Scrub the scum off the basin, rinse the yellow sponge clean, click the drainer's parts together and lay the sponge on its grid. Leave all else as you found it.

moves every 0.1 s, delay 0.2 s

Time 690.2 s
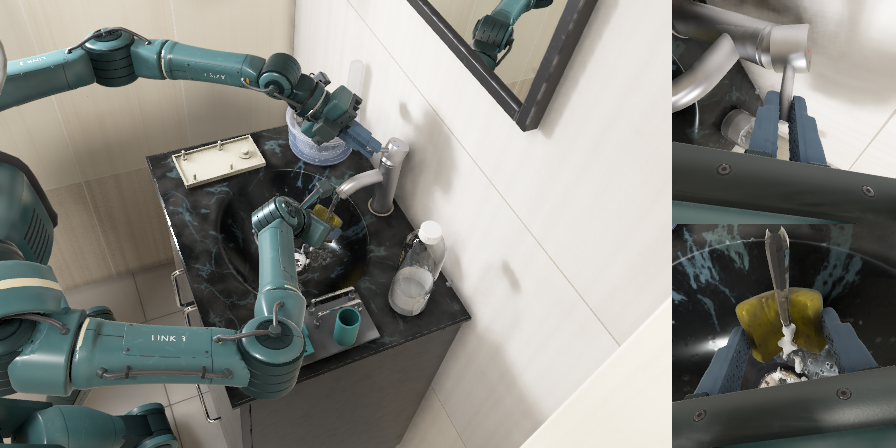C551 R518734439543571556579500438062e496677336 L537688446582554482552416483010e418666469

R493500504
R493500505
R495499503
hold
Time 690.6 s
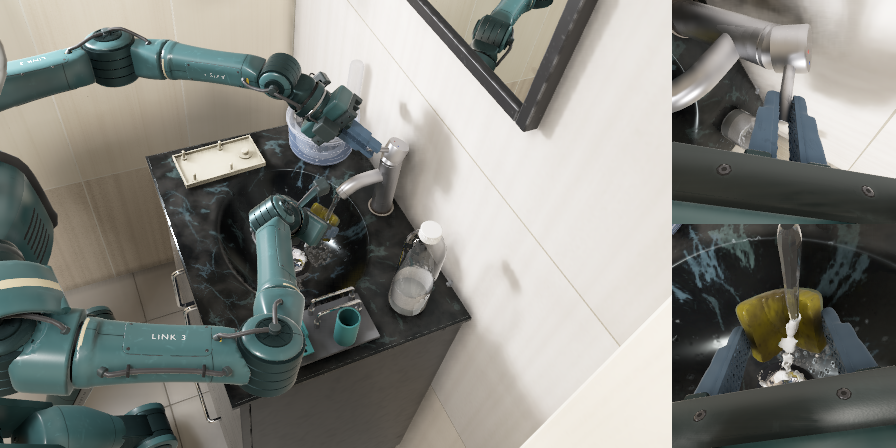C551 R516734440543571556579500439062e495677337 L537688446582554482552416483010e418666470

R500500500
R503500499
R505500497
R506500495
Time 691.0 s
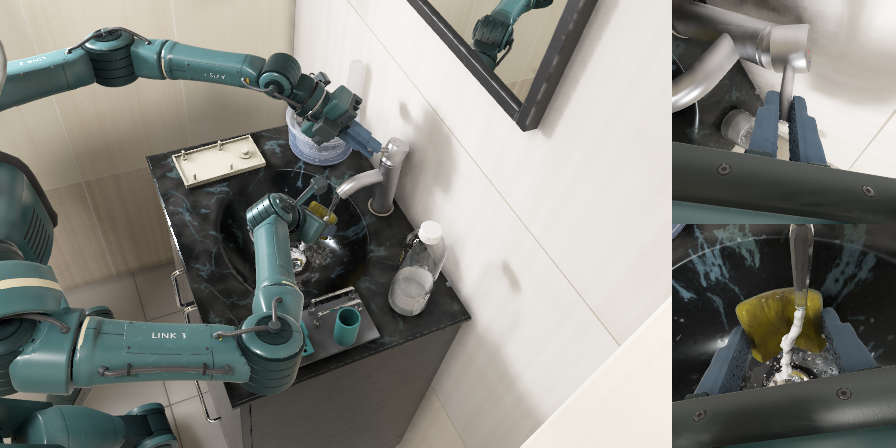C551 R516734441543571556579500438062e495677338 L537688446582554482552416483010e418666470

R507500494
R507499495
R507499496
R505500496
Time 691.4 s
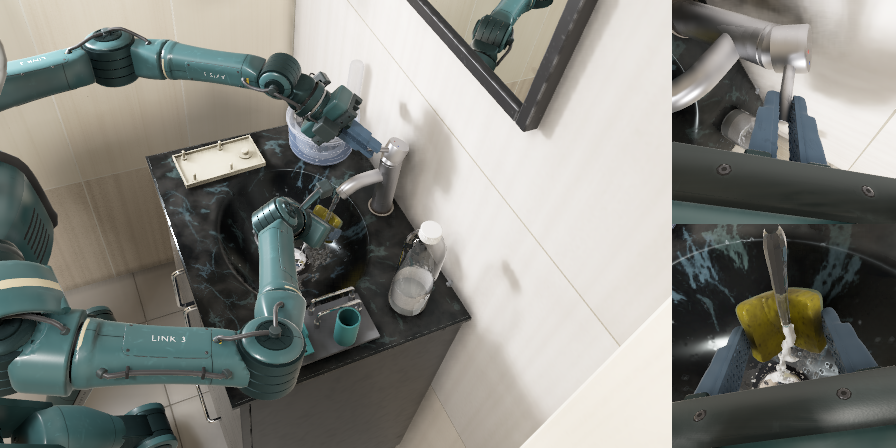C551 R518735439543571556579500438062e496677336 L537688446582554482552416483010e418666470

R504500497
R501500499
R498499501
R495499503
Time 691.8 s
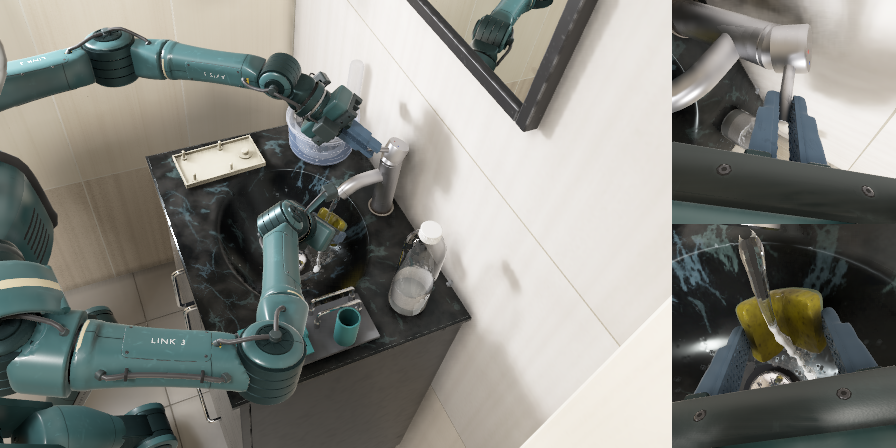C551 R520735437543571556579500438062e496677335 L537688446582554482552416483010e418666470

R494499504
R493500505
R492500506
R492500505
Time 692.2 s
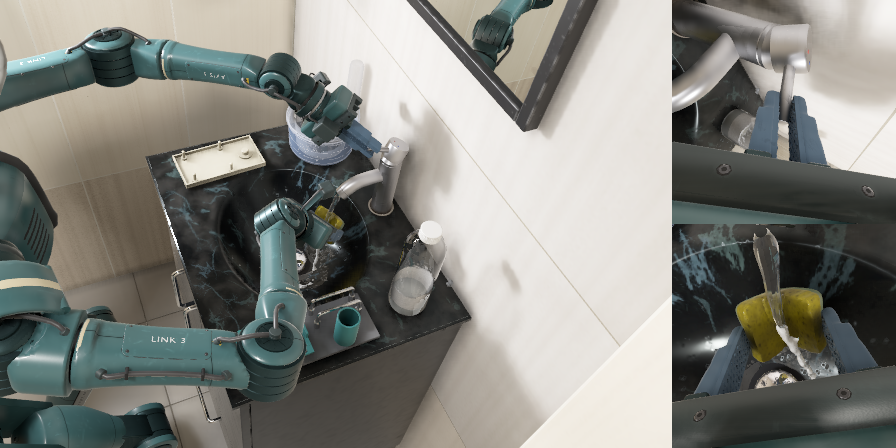C551 R519734438543571556579500438062e496677336 L537688446582554482552416483010e418666470

R493500504
R496500503
R498499502
R501499500
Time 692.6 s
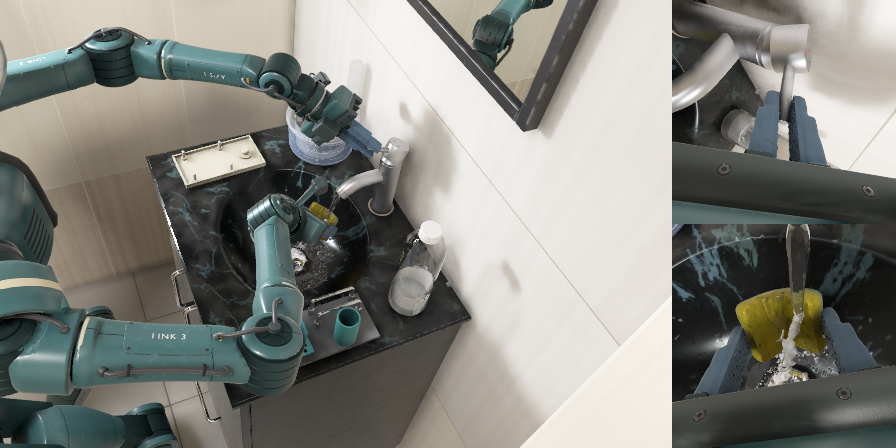C551 R516735441543571556579500438062e495678338 L537688446582554481552416483010e418666470

R502499498
R505500496
R506500496
R508500495
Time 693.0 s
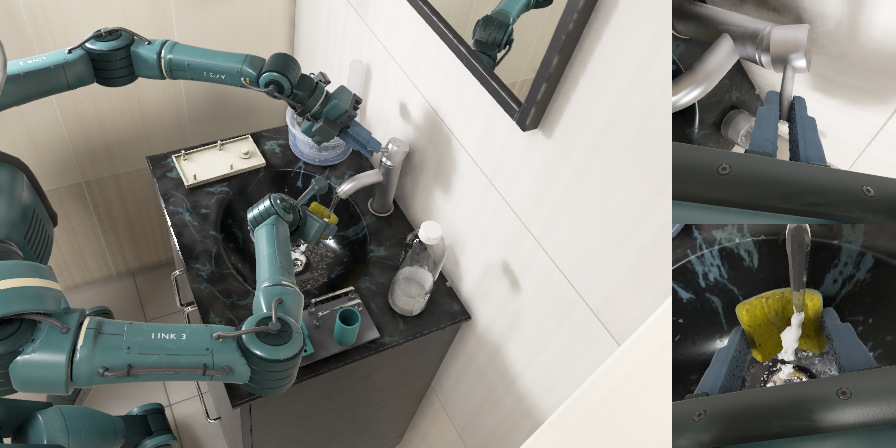C551 R516734440543571556579500438062e495678338 L537688446582554481552416483010e418666470

R507500495
R506500495
R505499496
R504499497
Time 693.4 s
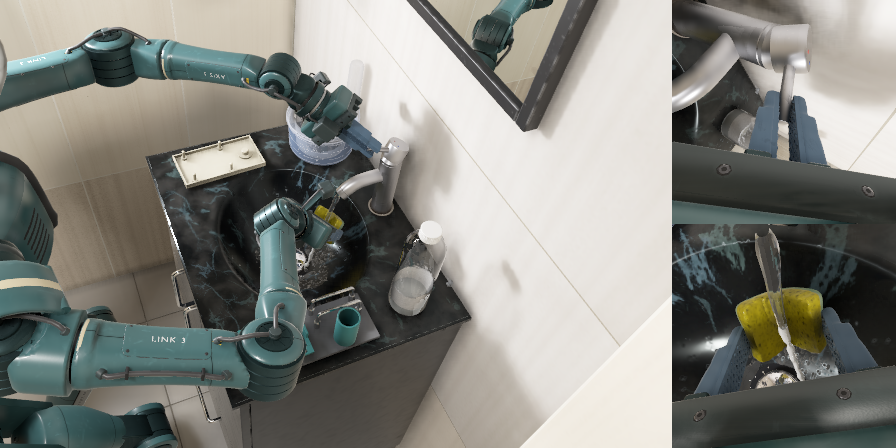C551 R519735438543571556579500438062e496677336 L537688446582554481552416483010e418666470

hold
R498500501
R496500503
R494500505
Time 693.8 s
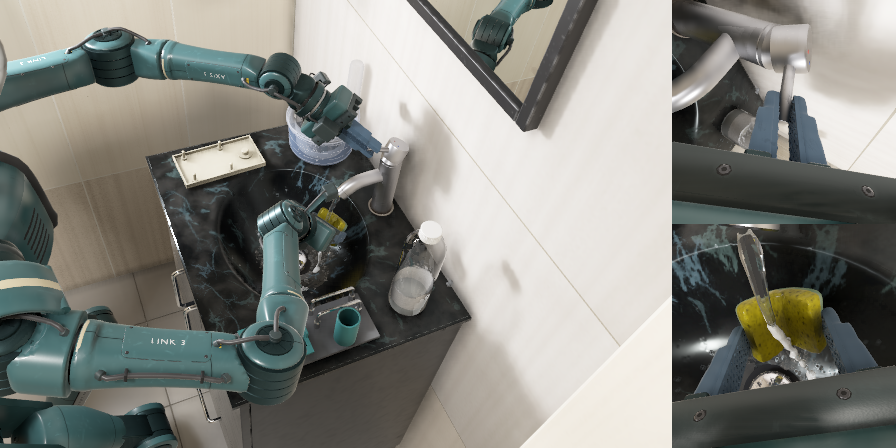C551 R520734437543571556579500438062e496677334 L537688446582554481552416483010e418666470

R493499505
hold
R498500501
hold
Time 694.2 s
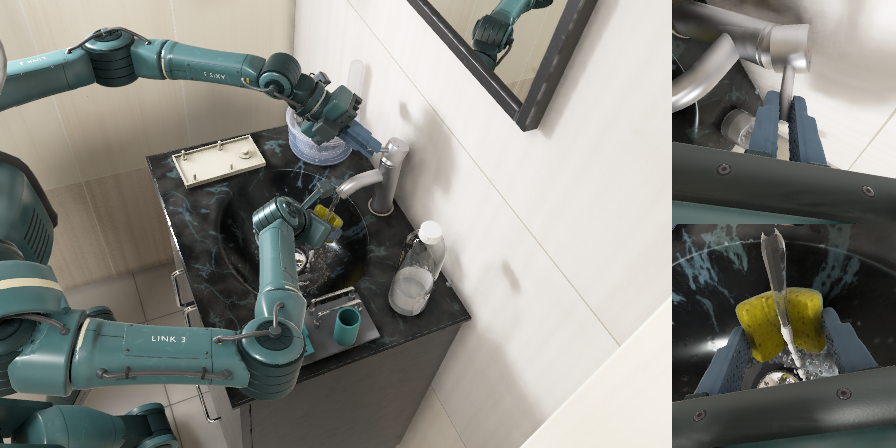C551 R518734439543571556579500438062e496677336 L537688446582554481552416483010e418666470

hold
hold
hold
R496499502
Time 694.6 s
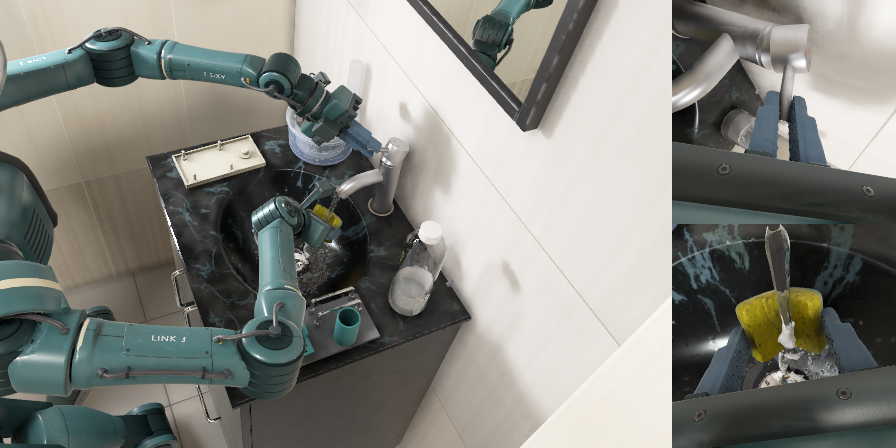C551 R518734439543571556579500438062e496677336 L537688446582554481552416483010e418666470

R493499505
R493500505
R496500503
R499500500
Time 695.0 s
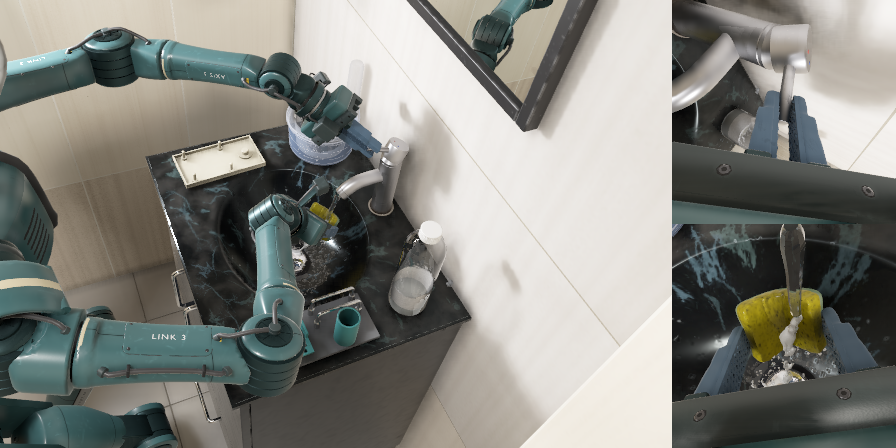C551 R516734441543571556579500439062e495677337 L537688446582554481552416483010e418666470

R502499498
R506499496
R508499495
R509500494
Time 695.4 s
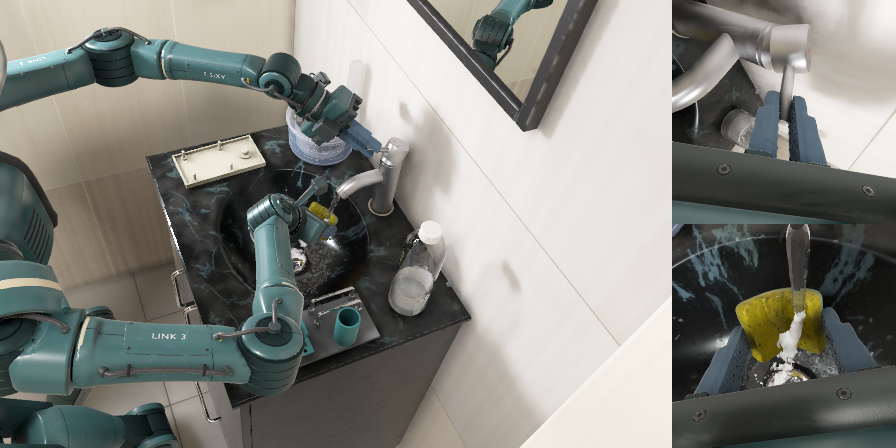C551 R516734440543571556579500438062e495678338 L537688446582554481552416483010e418666470

R508500494
R506500495
R504500497
R501500500
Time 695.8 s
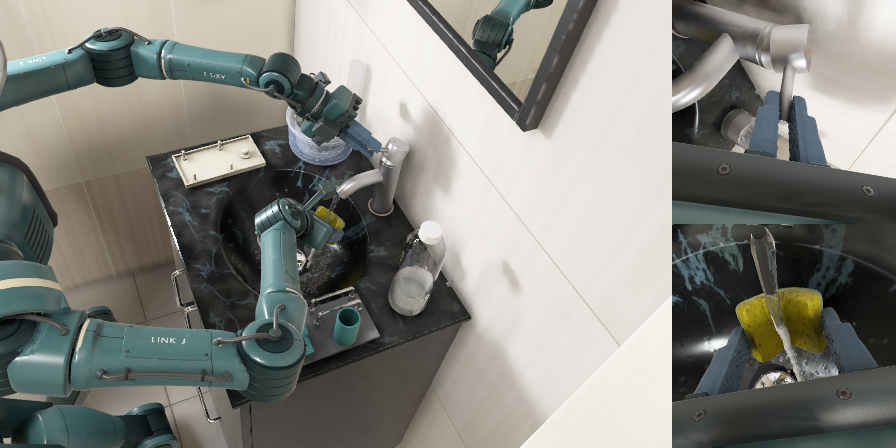C551 R520734438543571556579500438062e496677335 L537688446582554481552416483010e418666470

R498499502
R494499504
R492499505
R494500503
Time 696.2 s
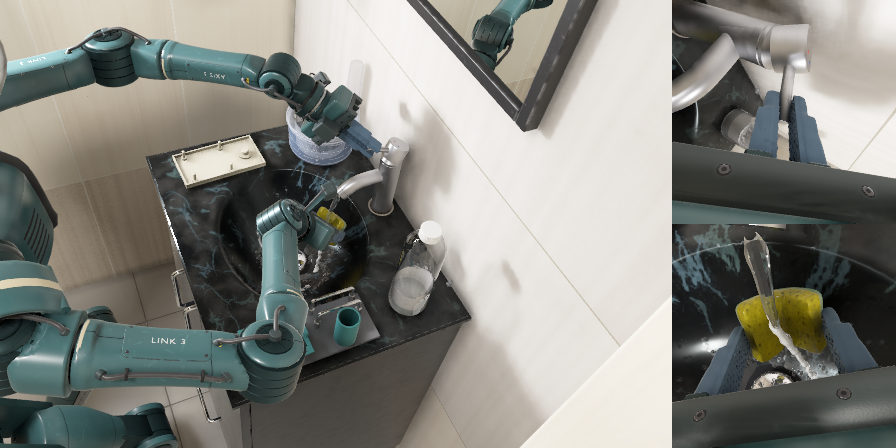C551 R520734438543571556579500438062e496677335 L537688446582554481552416483010e418666470

hold
hold
hold
hold
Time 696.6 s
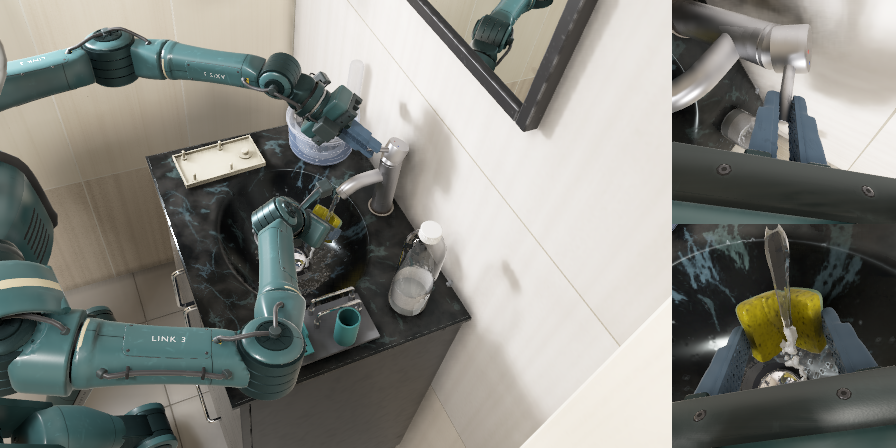C551 R518734439543571556579500438062e496677336 L537688446582554481552416483010e418666470

L500501501507503497500
L498503500513507496500
L498505500516509496500
L498506499516510497500
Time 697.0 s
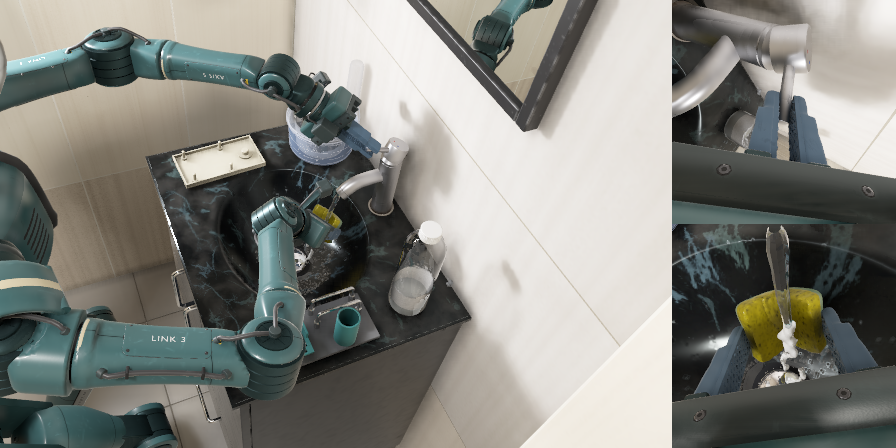C551 R518734439543571556579500438062e496677336 L536688446582554482549416477010e418666470

L498507498516511497500
L499508497516511497500
L500509496516510497500
L500510496516511497500
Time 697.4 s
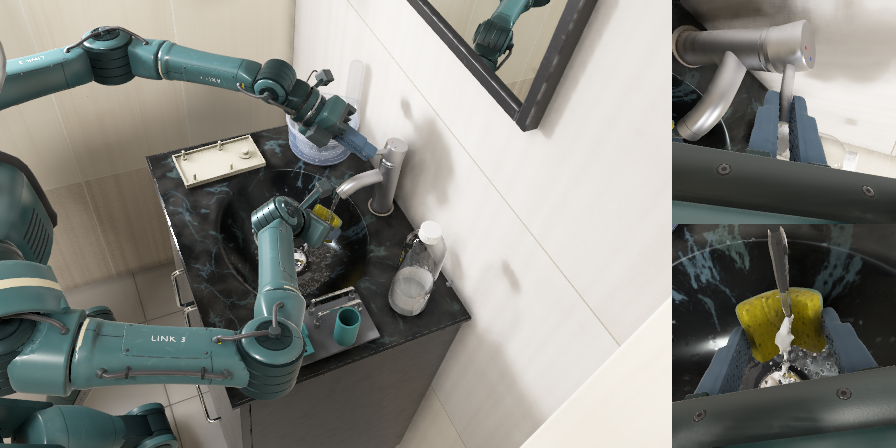C551 R518734439543571556579500438062e496677336 L535691447583553482540422453010e416666472

L501511495516511497500
L501511494514510498500
L502508493509507499500
L503507493504505499523
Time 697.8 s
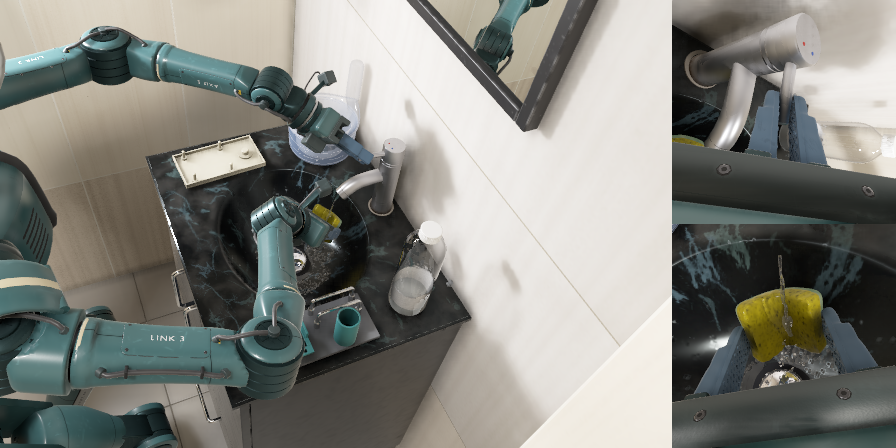C551 R518734439543571556579500438062e496677336 L534694447583553484529433432011e415667473

hold
hold
hold
hold
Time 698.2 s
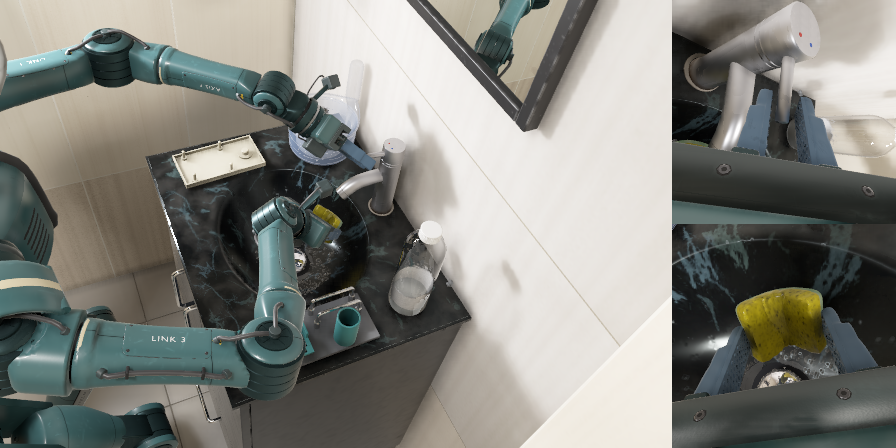C551 R518735439543571556579500438062e496677336 L535696445583554482526437427026e416668472

hold
hold
hold
hold
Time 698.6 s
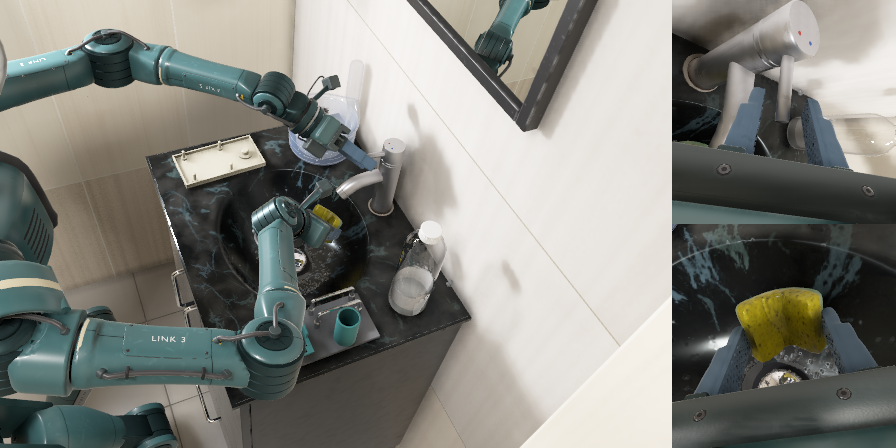C551 R518734439543571556579500438062e496677336 L535696445583553482525437427034e416668472

hold
hold
hold
hold
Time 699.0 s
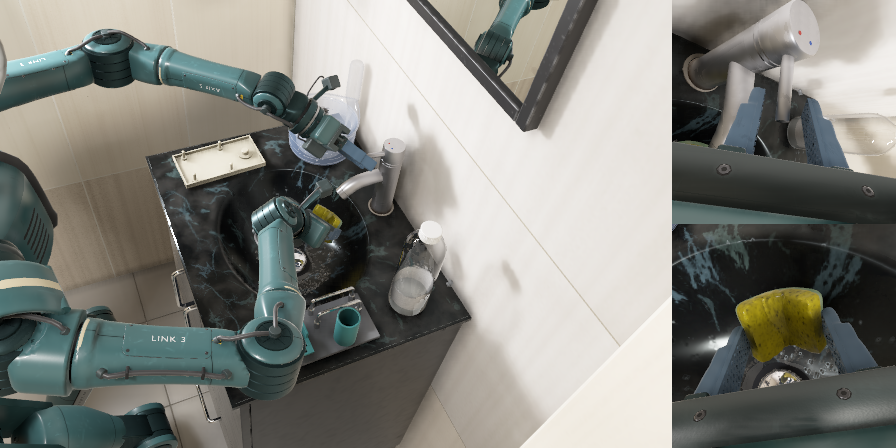C551 R518734439543571556579500438062e496677336 L535696445583553482525437427034e416668472

hold
hold
hold
hold
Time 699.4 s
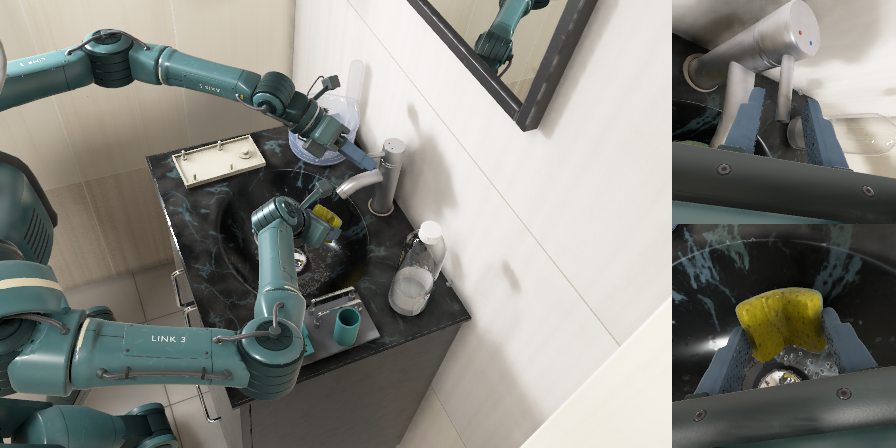C551 R518734439543571556579500438062e496677336 L535696445583553482525437427034e416668472

hold
hold
hold
hold
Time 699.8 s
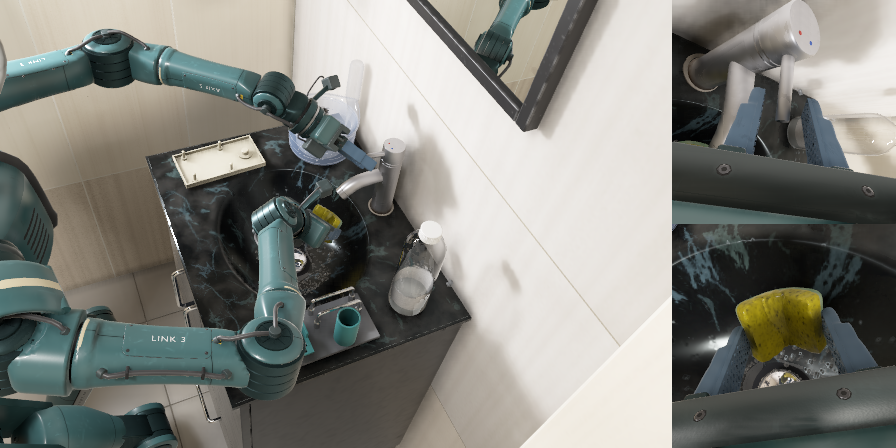C551 R518734439543571556579500438062e496677336 L535696445583553482525437427034e416668472

hold
hold
hold
hold
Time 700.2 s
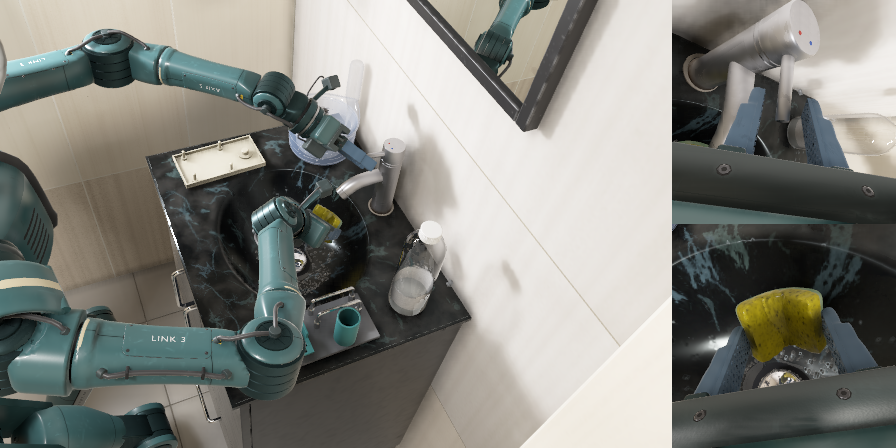C551 R518734439543571556579500438062e496677336 L535696445583553482525437427034e416668472

hold
L488493502
L475485504
L463479505501500502500
